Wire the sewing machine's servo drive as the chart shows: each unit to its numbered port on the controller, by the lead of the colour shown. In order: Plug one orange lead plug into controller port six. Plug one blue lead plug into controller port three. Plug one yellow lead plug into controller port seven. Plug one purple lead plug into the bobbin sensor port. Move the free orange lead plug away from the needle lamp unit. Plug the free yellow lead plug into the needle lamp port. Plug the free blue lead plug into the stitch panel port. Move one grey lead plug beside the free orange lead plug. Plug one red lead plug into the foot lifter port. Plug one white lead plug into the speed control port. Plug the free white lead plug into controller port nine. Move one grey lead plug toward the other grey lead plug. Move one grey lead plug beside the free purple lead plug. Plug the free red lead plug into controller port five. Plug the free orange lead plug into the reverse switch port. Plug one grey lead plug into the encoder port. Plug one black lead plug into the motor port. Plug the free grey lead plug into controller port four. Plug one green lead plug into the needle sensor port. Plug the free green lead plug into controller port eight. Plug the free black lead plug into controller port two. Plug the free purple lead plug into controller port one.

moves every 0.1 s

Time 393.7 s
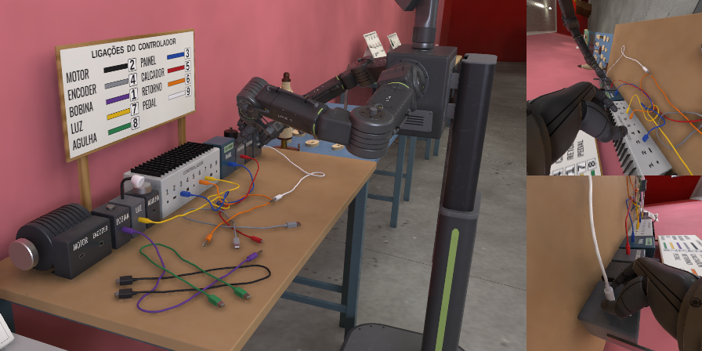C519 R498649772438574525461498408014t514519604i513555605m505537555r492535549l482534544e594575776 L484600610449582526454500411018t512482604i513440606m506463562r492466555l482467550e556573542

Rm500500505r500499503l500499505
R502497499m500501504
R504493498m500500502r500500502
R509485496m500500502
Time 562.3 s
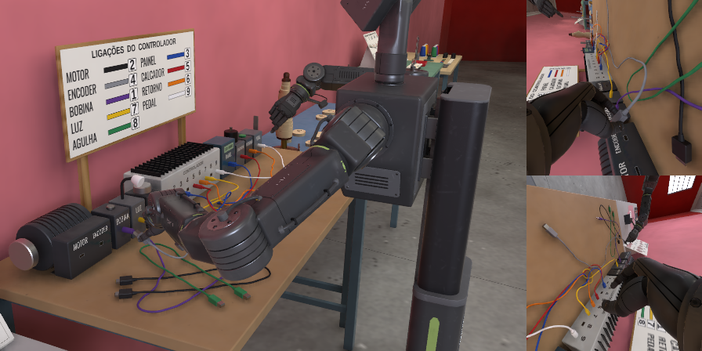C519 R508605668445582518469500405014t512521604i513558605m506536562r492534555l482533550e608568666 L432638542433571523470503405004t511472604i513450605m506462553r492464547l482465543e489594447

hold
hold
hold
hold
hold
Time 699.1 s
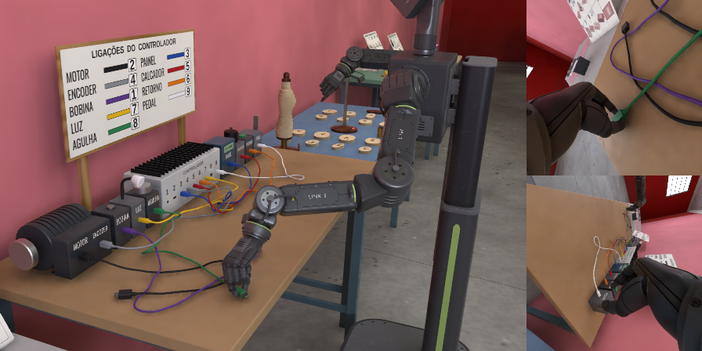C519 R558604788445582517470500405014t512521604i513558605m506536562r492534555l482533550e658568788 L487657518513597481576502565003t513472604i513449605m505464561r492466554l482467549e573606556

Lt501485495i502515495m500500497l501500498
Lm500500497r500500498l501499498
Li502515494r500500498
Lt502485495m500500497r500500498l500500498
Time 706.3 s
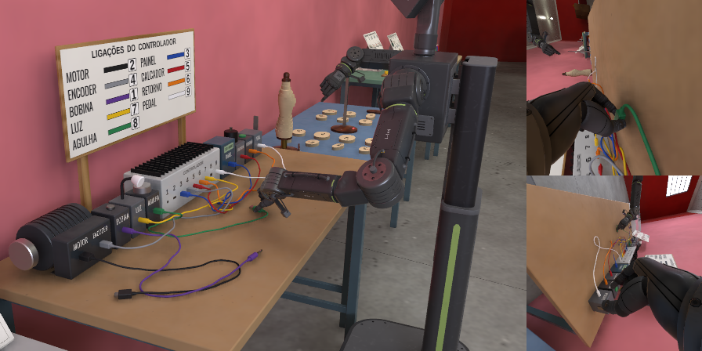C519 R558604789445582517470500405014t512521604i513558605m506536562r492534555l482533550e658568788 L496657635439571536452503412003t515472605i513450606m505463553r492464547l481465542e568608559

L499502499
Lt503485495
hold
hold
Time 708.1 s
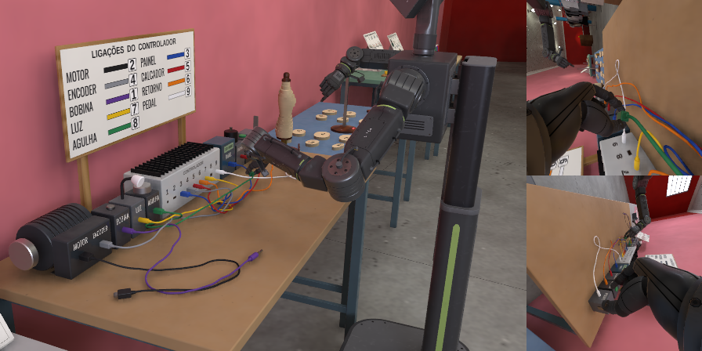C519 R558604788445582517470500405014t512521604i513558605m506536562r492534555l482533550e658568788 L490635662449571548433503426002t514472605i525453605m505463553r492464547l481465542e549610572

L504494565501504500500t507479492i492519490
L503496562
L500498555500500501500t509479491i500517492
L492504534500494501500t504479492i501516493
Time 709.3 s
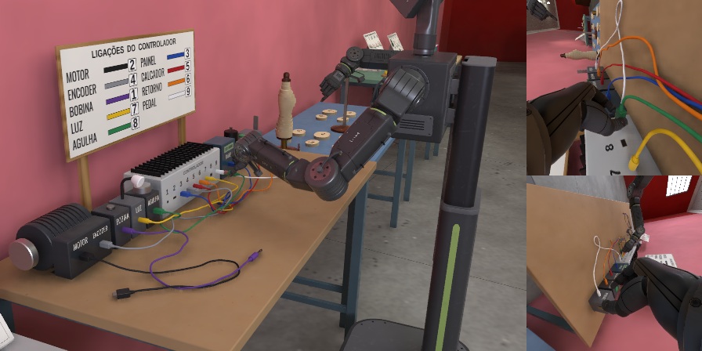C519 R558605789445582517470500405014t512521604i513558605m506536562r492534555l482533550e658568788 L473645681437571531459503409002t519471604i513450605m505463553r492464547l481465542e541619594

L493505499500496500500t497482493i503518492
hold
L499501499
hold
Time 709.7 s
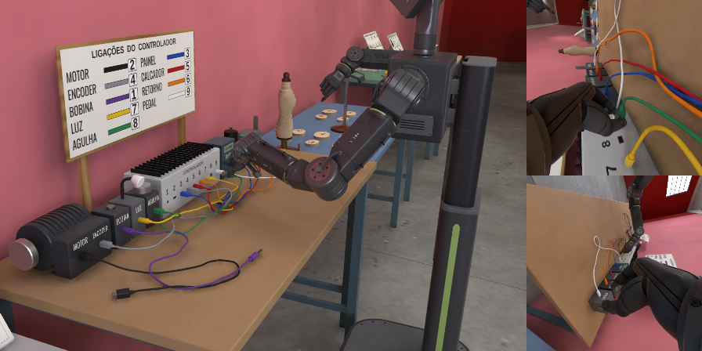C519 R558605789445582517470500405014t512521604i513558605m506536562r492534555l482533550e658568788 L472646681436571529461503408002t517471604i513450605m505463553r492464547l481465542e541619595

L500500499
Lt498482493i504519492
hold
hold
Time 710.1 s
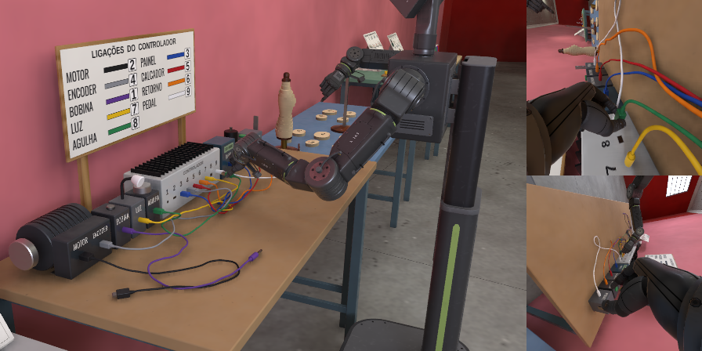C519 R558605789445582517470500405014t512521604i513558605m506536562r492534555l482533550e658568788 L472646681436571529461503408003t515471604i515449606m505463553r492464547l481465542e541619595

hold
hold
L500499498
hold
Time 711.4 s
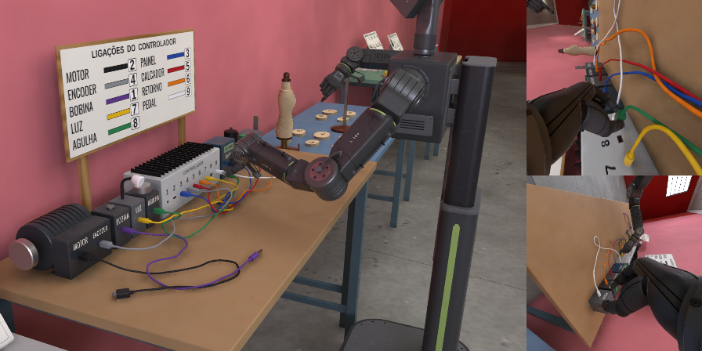C519 R558605789445582517470500405014t512521604i513558605m506536562r492534555l482533550e658568788 L472646681436571529461503408002t512471604i518450606m505463553r492464547l481465542e541619595

hold
hold
hold
Lt506481493i499520491
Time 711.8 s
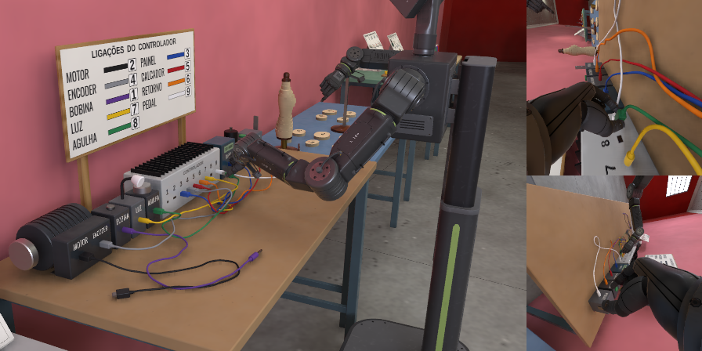C519 R558605789445582517470500405014t512521604i513558605m506536562r492534555l482533550e658568788 L472646681436571529461503408002t513471604i518450606m505463553r492464547l481465542e541619595

hold
L497500499501499499500
L489502500501497497500t504482493i501518492
L483504501501496495500t502483493i501517493
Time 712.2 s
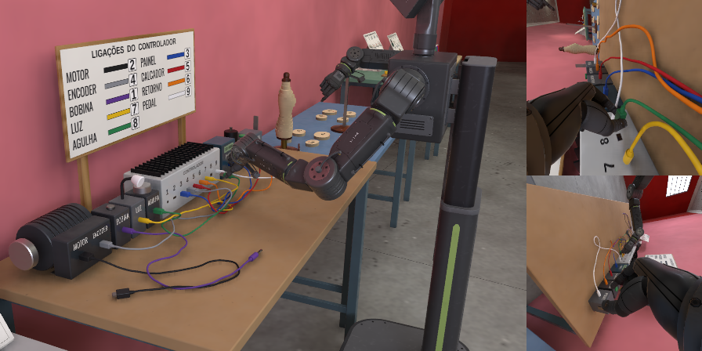C519 R558605789445582517470500405014t512521604i513558605m506536562r492534555l482533550e658568788 L470647681437572529463504407003t517472605i513450605m505463553r492464547l481465542e540619596

L480506501501495493500
L483505501501496494500t500483494i503515494
L489503500500497496500
Lt499484494
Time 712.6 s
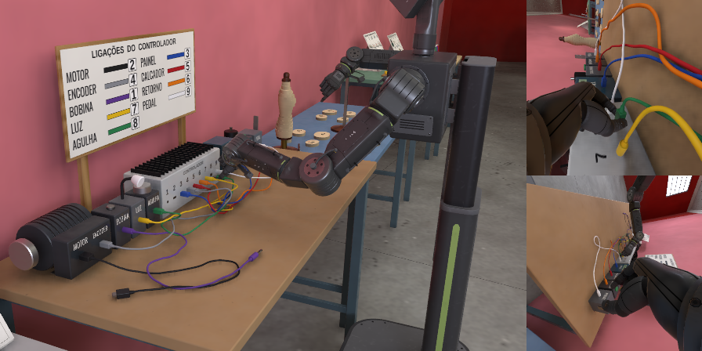C519 R558605789445582517470500405014t512521604i513558605m506536562r492534555l482533550e658568788 L465649681440576527467507406003t517472604i514450605m505463553r492464547l481465542e538618600

L498499499t499483494
hold
L500499499
hold
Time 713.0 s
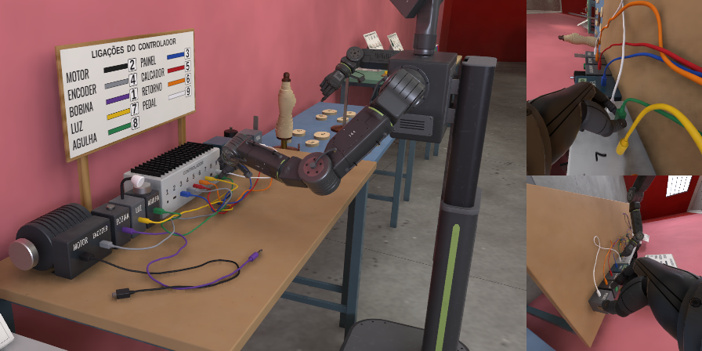C519 R558605789445582517470500405014t512521604i513558605m506536562r492534555l482533550e658568788 L464649681440576526467507406003t516472604i514450605m505463553r492464547l481465542e537618601

hold
hold
hold
Lt499484494i502516494
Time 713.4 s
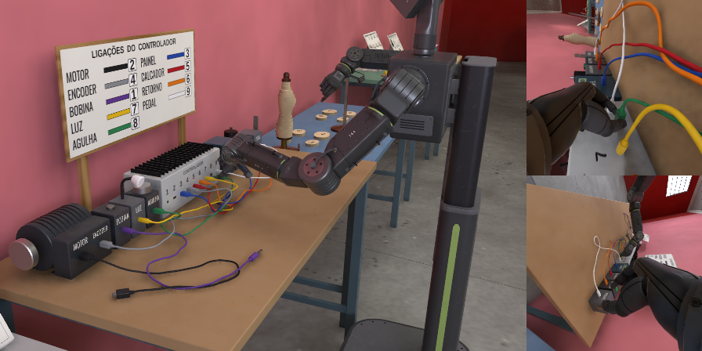C519 R558605789445582517470500405014t512521604i513558605m506536562r492534555l482533550e658568788 L464649681440576526467507406003t516472604i514450605m505463553r492464547l481465542e537618601

hold
hold
hold
hold
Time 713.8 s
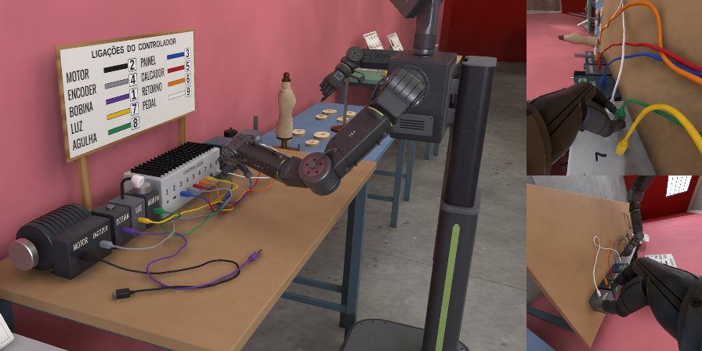C519 R558605789445582517470500405014t512521604i513558605m506536562r492534555l482533550e658568788 L464649681440576526467507406003t514472604i513450605m505463553r492464547l481465542e537618601

hold
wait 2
L500498500
L499496501
hold
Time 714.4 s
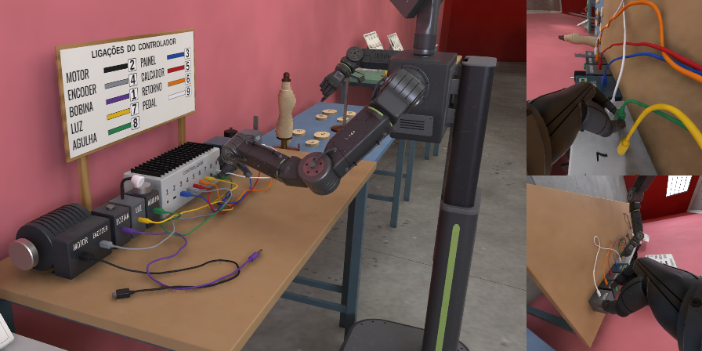C519 R558605789445582517470500405014t512521604i513558605m506536562r492534555l482533550e658568788 L464648682440576526467507406003t514472604i513450605m505463553r492464547l481465542e537618601

L500497501
Lt499484494i503517493
hold
hold
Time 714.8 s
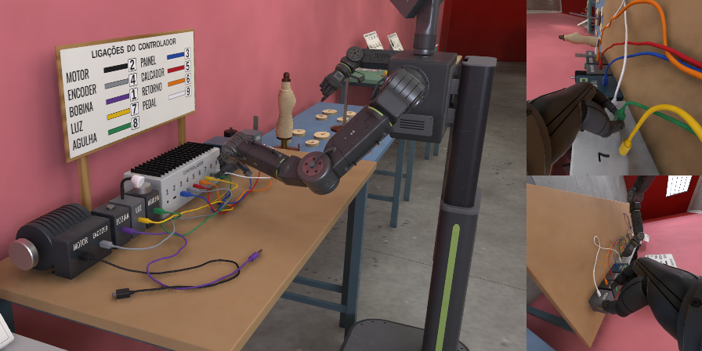C519 R558605789445582517470500405014t512521604i513558605m506536562r492534555l482533550e658568788 L464648682440576526467507406003t512472604i513450605m505463553r492464547l481465542e537618601

hold
hold
hold
L501501498t503484495
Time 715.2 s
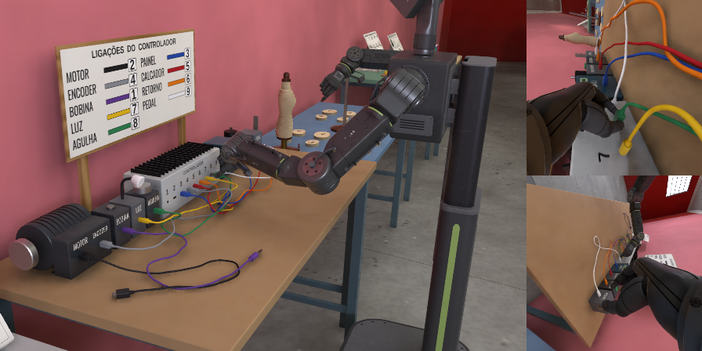C519 R558605789445582517470500405014t512521604i513558605m506536562r492534555l482533550e658568788 L464648682440576526467507406003t511472604i513450605m505463553r492464547l481465542e537618601

L500503498
L499503499
L498501500
L497499501
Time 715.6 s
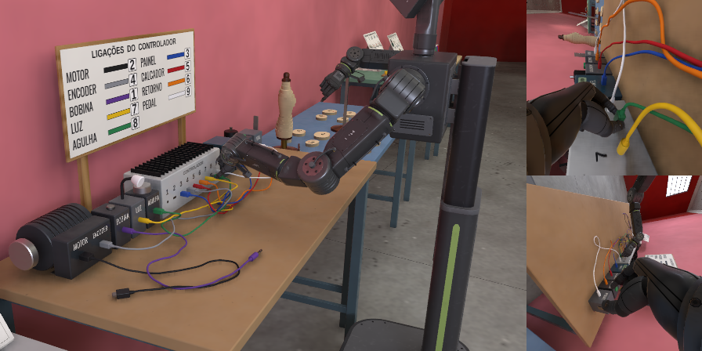C519 R558605789445582517470500405014t512521604i513558605m506536562r492534555l482533550e658568788 L463649682440576526467507406003t512472605i513450605m505463553r492464547l481465542e537618602

L497499501
hold
hold
hold
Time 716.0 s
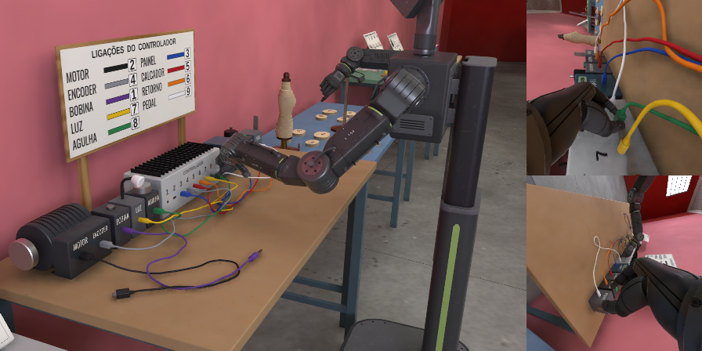C519 R558605789445582517470500405014t512521604i513558605m506536562r492534555l482533550e658568788 L463648682440576526467507406003t513472605i514450605m505463553r492464547l481465542e536617603

hold
Lt502483494i502515494
hold
Lt503479492i504518493
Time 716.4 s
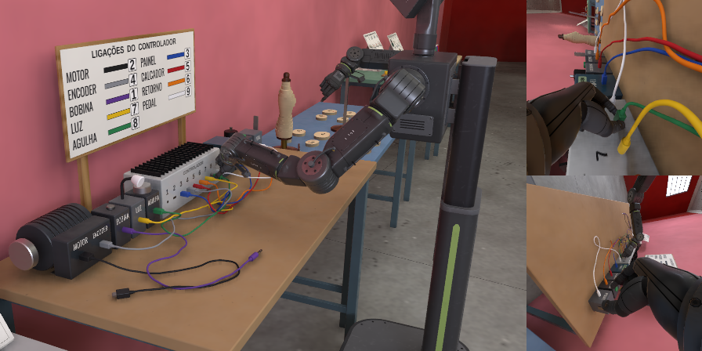C519 R558605789445582517470500405014t512521604i513558605m506536562r492534555l482533550e658568788 L463648682440576526467507406003t513472605i513450605m505463553r492464547l481465542e536617603

L499498498501503500500t505470485i506527485l500500501
L498497498501505501500t504467483i503530483
L497496499t504466482
L494497502t506468483l501500500
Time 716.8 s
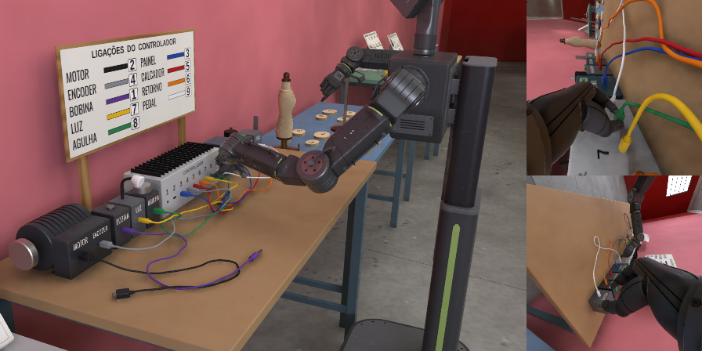C519 R558604788445582517470500405014t512521604i513558605m506536562r492534555l482533550e658568788 L462648682441575529464507407001t512471604i515452605m505463553r492464547l481465543e536617603

L492498503
L491499503
L491499502
L490499503
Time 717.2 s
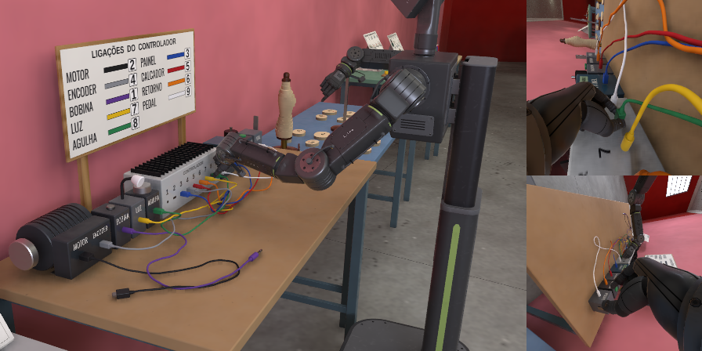C519 R558604789445582517470500405014t512521604i513558605m506536562r492534555l482533550e658568788 L461648683441575529463507407001t515471604i515452605m505463553r492464547l482465543e534616605

hold
hold
hold
hold
hold
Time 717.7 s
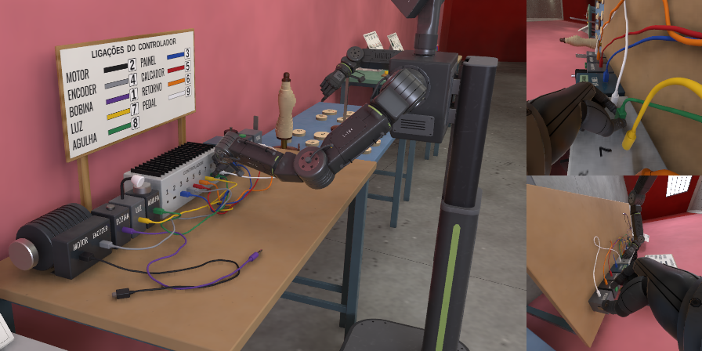C519 R558604789445582517470500405014t512521604i513558605m506536562r492534555l482533550e658568788 L460648683441575529463507407002t516471604i515451605m505463553r492464547l482465543e534616606

L499500498t501468483i505530482
L502500497
L503500497
hold
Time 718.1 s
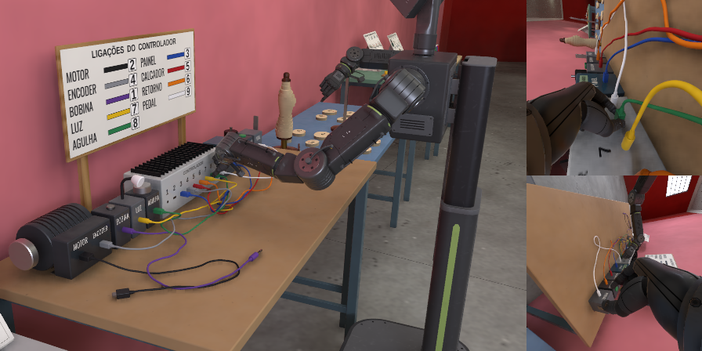C519 R558605789445582517470500405014t512521604i513558605m506536562r492534555l482533550e658568788 L460648683441575529463507407002t514471604i514450605m505463553r492464547l482465543e534616605

hold
hold
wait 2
L501499498
hold
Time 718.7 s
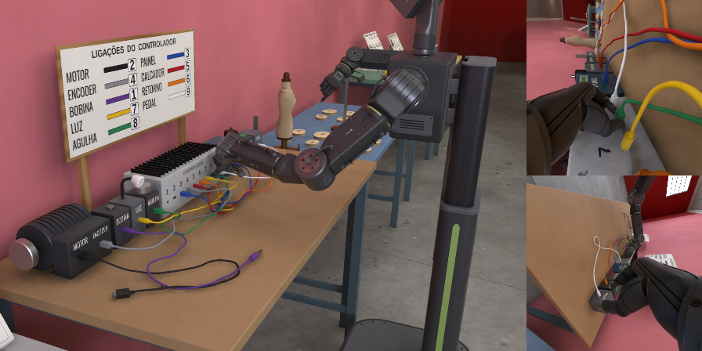C519 R558605789445582517470500405014t512521604i513558605m506536562r492534555l482533550e658568788 L460648683441575529463507407002t513471604i514450605m505463553r492464547l482465543e534616605

hold
Lt502483494i503517493
Lt501500500i500501500
Lt500501500i499499500
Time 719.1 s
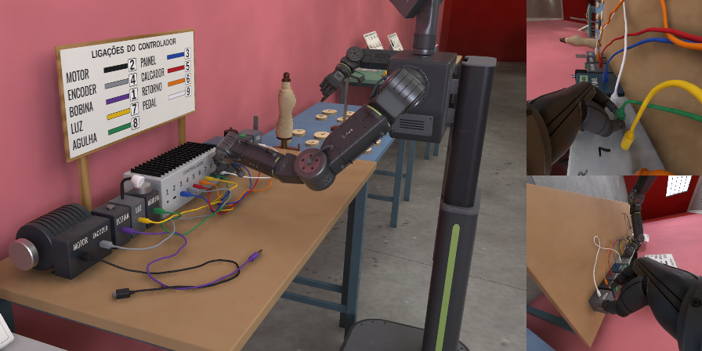C519 R558605789445582517470500405014t512521604i513558605m506536562r492534555l482533550e658568788 L460648683441575529463507407003t513472605i515449606m505463553r492464547l482465543e534616605

Lt500501500i498499500
Lt500501499i499499499
Lt500502499i500498499
Lt500509499i500492499m500500503r500500502l500501501
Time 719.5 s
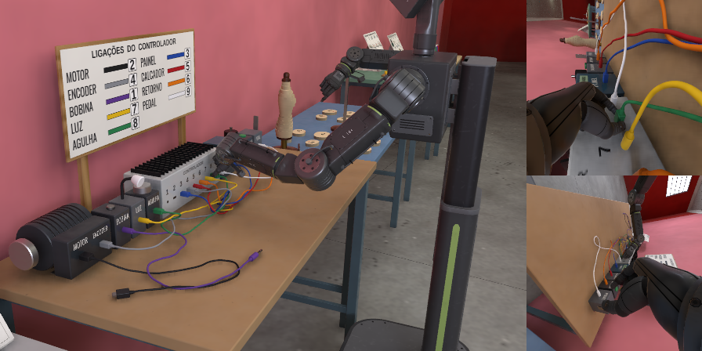C519 R558605789445582517470500405014t512521604i513558605m506536562r492534555l482533550e658568788 L460648683441575529463507407008t513475604i513446605m505463553r492464547l482465543e534616605

Lt500508500i500491500m500500504r500501503l500502504
Li500494501m500502506r500502506l500501503
Li500499501m500501506
L502497498m500500505r500500503l500500501
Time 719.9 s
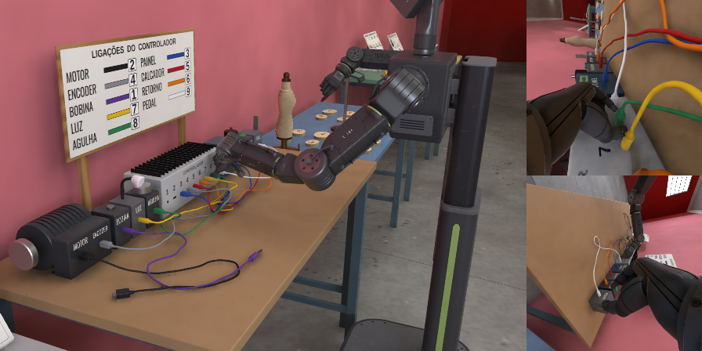C519 R558605789445582517470500405014t512521604i513558605m506536562r492534555l482533550e658568788 L460648683441575529463507407017t513481604i513439606m505464559r492466552l482466546e534616605

L504493497r500500502l500500501
L508486495l500500501
L514478493m500500501r500500502l500500501
L524471489l500500501
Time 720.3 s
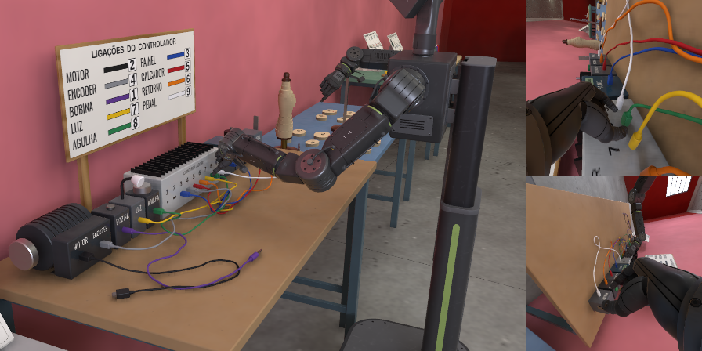C519 R558605789445582517470500405014t512521604i513558605m506536562r492534555l482533550e658568788 L463643681441575529463507407018t513482604i513440606m505463562r492466555l482467548e535616602

L534465484t500499500l501501503
L541461480
L542460477500498500500
L535462473500494500500
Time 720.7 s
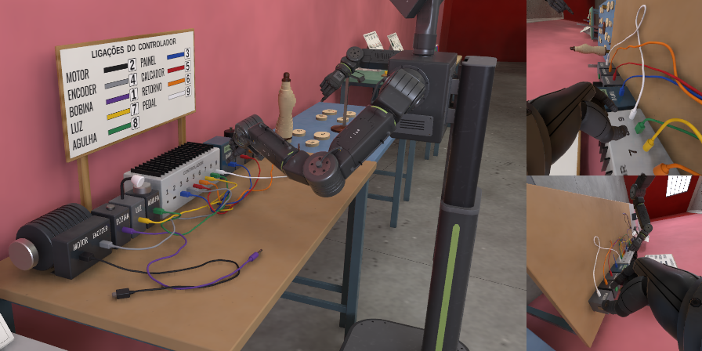C519 R558605789445582517470500405014t512521604i513558605m506536562r492534555l482533550e658568788 L476630675440575528465507407017t513481604i513440606m505464562r492466555l482467550e539614589

L523464468500488501500
L512469467500486501500
L505475471500486501500
L502483479500489501500
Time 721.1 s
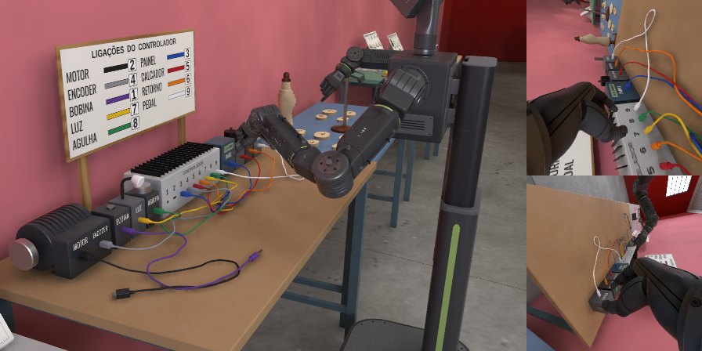C519 R558605789445582517470500405014t512521604i513558605m506536562r492534555l482533550e658568788 L480621666436574520477506403017t513481604i513440606m505464562r492466555l482467550e543611579

L501490488
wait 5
L501500499
hold
L500501500
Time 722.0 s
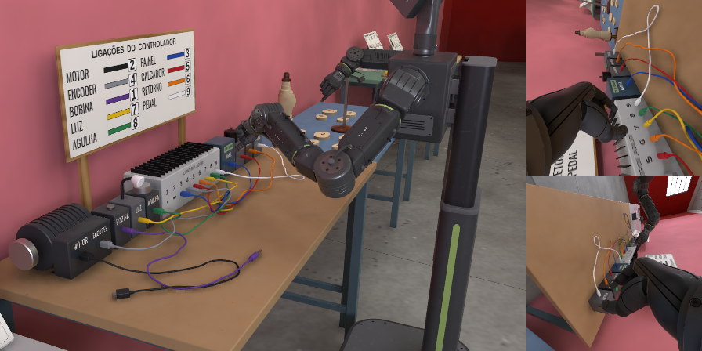C519 R558605789445582517470500405014t512521604i513558605m506536562r492534555l482533550e658568788 L480619663434574516483506402017t513481604i513440606m505464562r492466555l482467550e544610577

hold
hold
L501499499
hold
hold
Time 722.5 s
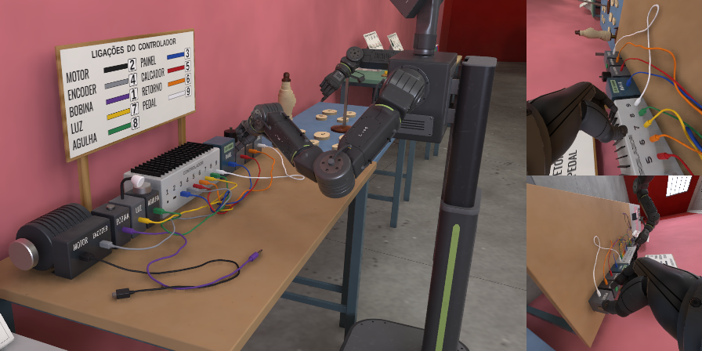C519 R558605789445582517470500405014t512521604i513558605m506536562r492534555l482533550e658568788 L480619663434574516483506402017t513481604i513440606m505464562r492466555l482467550e543610577

B500504500
B500511500
B500520500
B500528500
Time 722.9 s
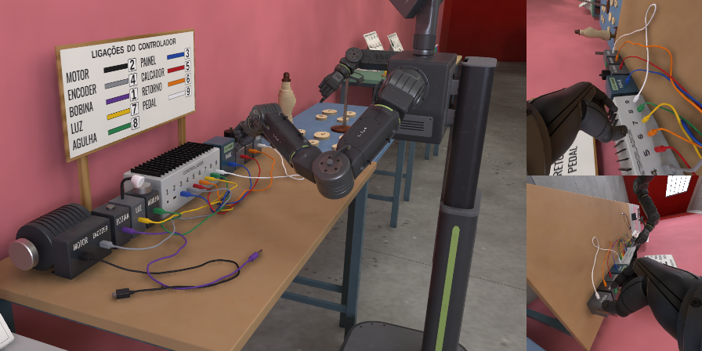C519 R556605784445582517470500405014t512521604i513558605m506536562r492534555l482533550e657568784 L478619659434574516483506402017t513481604i513440606m505464562r492466555l482467550e542610573

B500536500
B500543500
B501549500
B501555500
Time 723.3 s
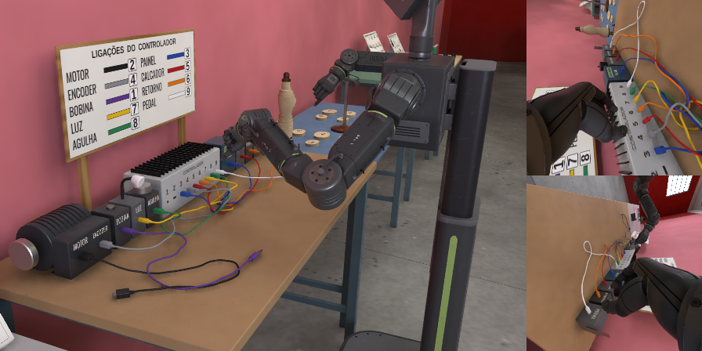C519 R548605766445582517470500405014t512521604i513558605m506536562r492534555l482533550e650568767 L470619641434574516483506402017t513481604i513440606m505464562r492466555l482467550e535610556

B500560500
B500565500
B500568500
B501571499
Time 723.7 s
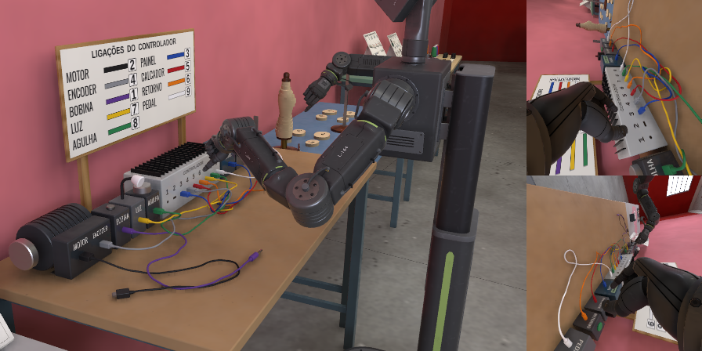C519 R538604740445582517470500405014t512521604i513558605m506536562r492534555l482533550e639568742 L459619615434574516483506402017t513481604i513440606m505464562r492466555l482467550e525610531

B501572499
B501573500
B500572500
B500571500
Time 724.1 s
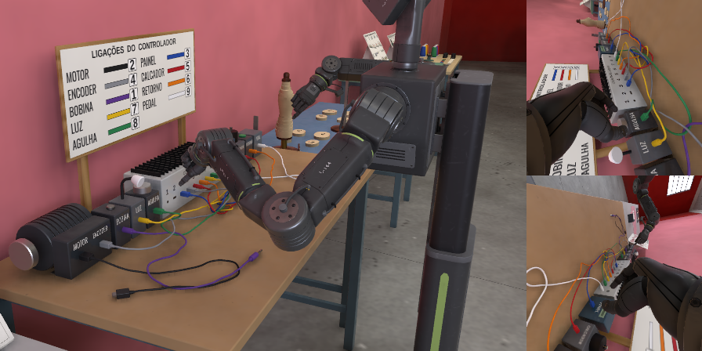C519 R525605712445582517470500405014t512521604i513558605m506536562r492534555l482533550e627568714 L447619586434574516483506402017t513481604i513440606m505464562r492466555l482467550e512610503

B500569500
B500565500
B500561500
B501556500
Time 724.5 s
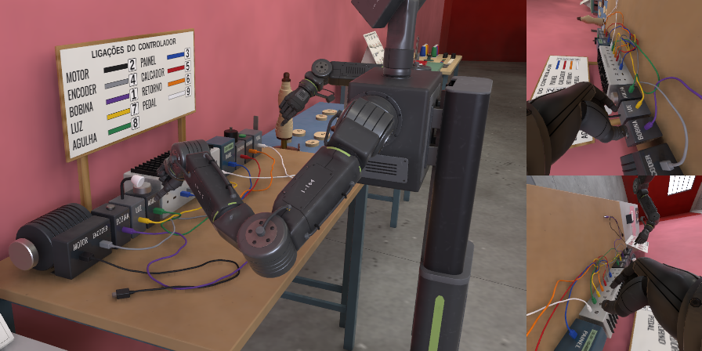C519 R515604686445582518470500405014t512521604i513558605m506536562r492534555l482533550e617568688 L437619561434574516483506402017t513481604i513440606m505464562r492466555l482467550e502610477

B501550500
B500544500
B500537500
B500529500
